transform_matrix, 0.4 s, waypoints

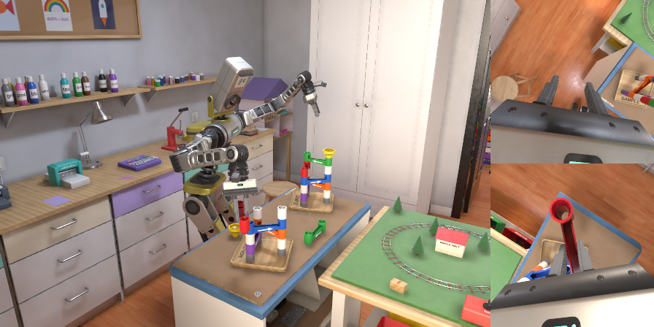R 355 -692 223, 15 -29 -95, -91 -42 -2, 19. L 481 338 382, 36 10 -93, 5 -99 -9, 50. Base. Camera 699 -1779 780, -28 91 -31, 96 28 -2
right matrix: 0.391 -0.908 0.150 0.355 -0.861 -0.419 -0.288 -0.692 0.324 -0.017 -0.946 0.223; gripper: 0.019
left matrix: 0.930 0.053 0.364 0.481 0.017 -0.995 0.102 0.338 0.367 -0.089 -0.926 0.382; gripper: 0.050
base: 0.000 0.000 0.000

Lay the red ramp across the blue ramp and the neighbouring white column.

right matrix: 0.035 -0.999 0.011 0.392 -0.941 -0.037 -0.336 -0.583 0.336 0.002 -0.942 0.220; gripper: 0.009
left matrix: 0.930 0.053 0.363 0.481 0.017 -0.995 0.102 0.338 0.367 -0.088 -0.926 0.382
